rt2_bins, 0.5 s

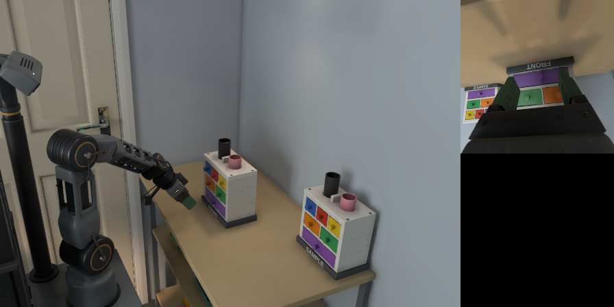R 429 147 90, 61 -1 -80, 2 100 0, 70. Base. Camera -61 -1053 870, 44 79 -42, 88 -47 2

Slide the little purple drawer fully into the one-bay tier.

1 128 128 128 128 128 128 65 128 128 128
